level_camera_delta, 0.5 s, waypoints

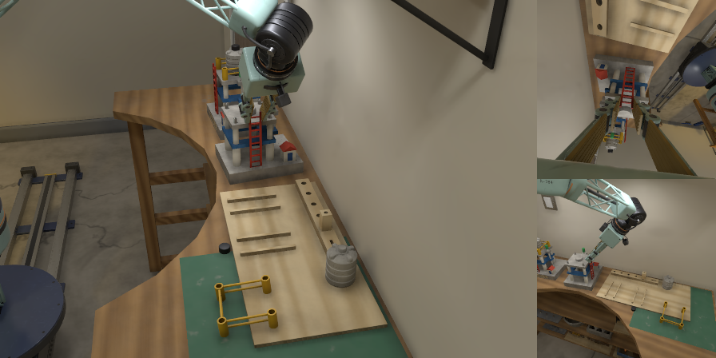R -34 582 1253, -18 77 62, -96 0 -28, 31. Camera 772, 0 53 85, 100 1 0

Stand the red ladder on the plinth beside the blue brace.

R500500500500500499515
